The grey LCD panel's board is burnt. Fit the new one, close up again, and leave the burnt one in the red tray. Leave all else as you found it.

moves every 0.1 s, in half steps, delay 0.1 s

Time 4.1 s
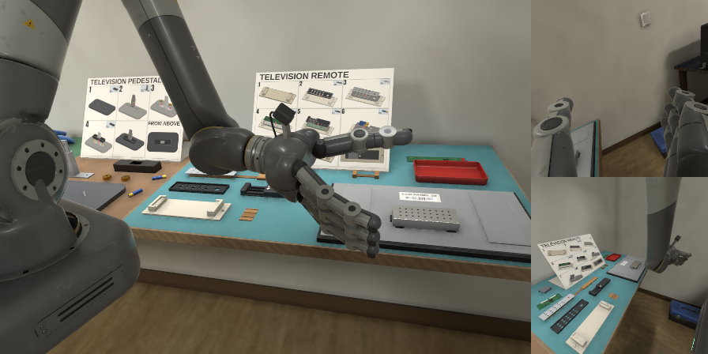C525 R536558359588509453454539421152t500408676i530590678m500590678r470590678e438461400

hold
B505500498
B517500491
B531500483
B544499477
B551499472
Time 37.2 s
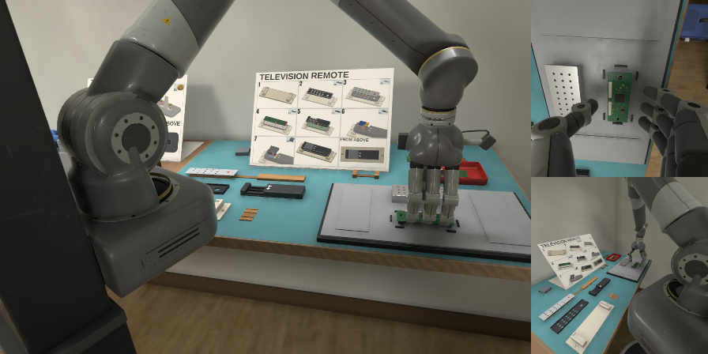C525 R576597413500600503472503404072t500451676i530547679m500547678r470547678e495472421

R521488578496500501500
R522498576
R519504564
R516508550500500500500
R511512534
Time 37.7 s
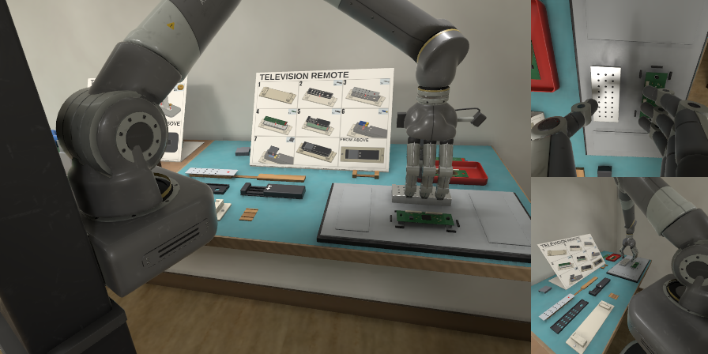C525 R581595431500600500472500404072t500451676i530547679m500547678r470547678e495477427

R506512519
R502506507
hold
hold
hold
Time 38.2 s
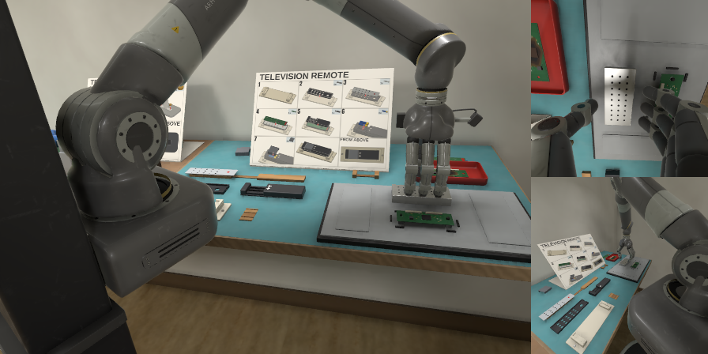C525 R582597436500600500472500404072t500451676i530547679m500547678r470547678e496481429

hold
R500516500
R500530500
R500534500
R500528500
R498516499
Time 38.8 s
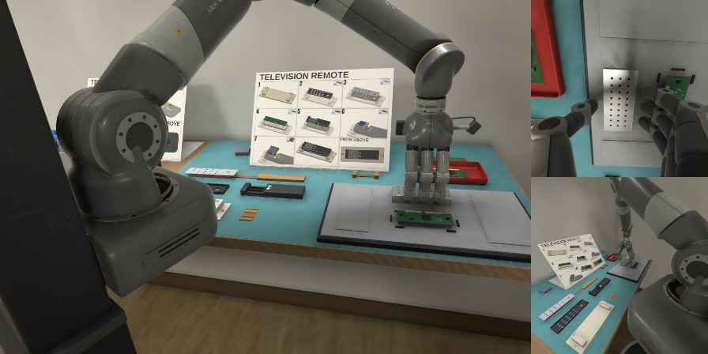C525 R582603436500600500472500404072t500451676i530547679m500547678r470547678e498483430

hold
hold
hold
Rt500505500i500495500m500495500r500495500
hold
Rt500505500i500495500m500495500r500495500
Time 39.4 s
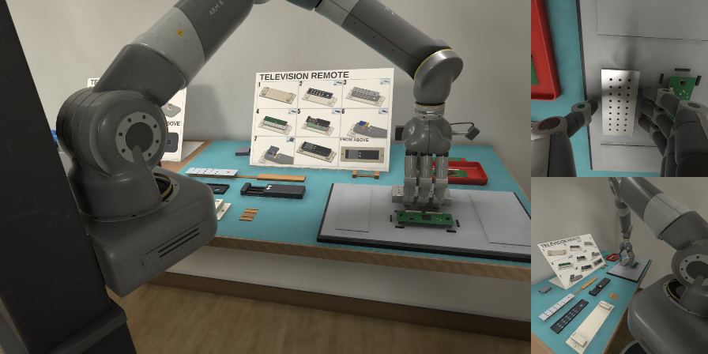C525 R582605436500600500472500404071t500451676i530546679m500546678r470546678e498484430

Rt500505500i500494500m500495500r500495500
Rt500505500i500494500m500495500r500495500
Rt500505500i500494500m500495500r500495500
Rt500506500i500494500m500494500r500495500
Rt500501500i500499500m500494500r500494500
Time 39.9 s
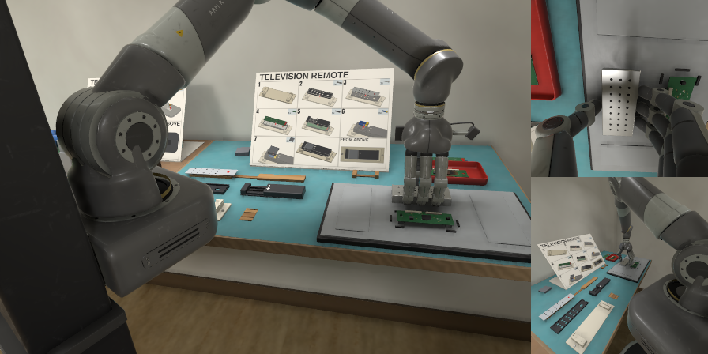C525 R582605436500600500472500404056t500458676i530538679m500538678r470538678e498484430

Rt500504499i500497499m500498499r500498499
Rt500510498i500495499m500497499r500497499
Rt500517496i500492498m500494498r500495498
Rt500517496m500493498r500493498
Ri500491498m500492498r500492498
Rr500492499
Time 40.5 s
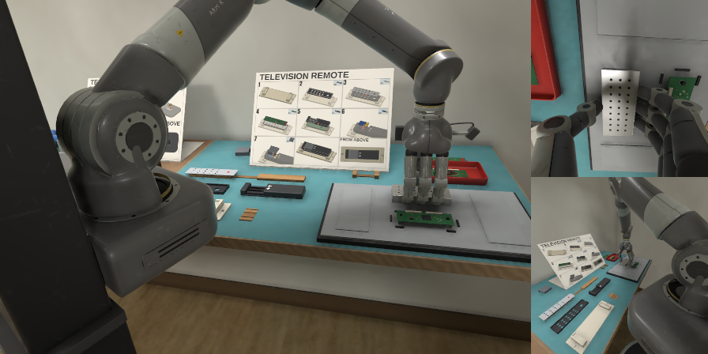C525 R582605436500600500472500404053t500460676i530536678m500537678r470537678e498484430

hold
hold
R500484500
R499468497
R495458483
R489458464
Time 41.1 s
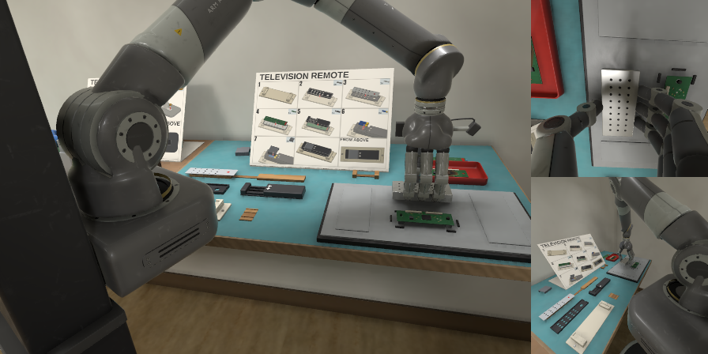C525 R582601436500600500472500404053t500460676i530536678m500536678r470537678e497482430

R482470443
R478484424
R477498422
R480508431
R484518450
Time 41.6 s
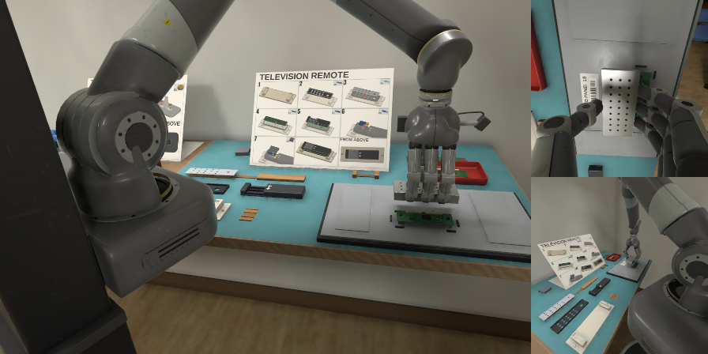C525 R577595420500600501472501404053t500460676i530536678m500536678r470537678e494473423

R491528467
R495530485
R498524495
R500512500
hold
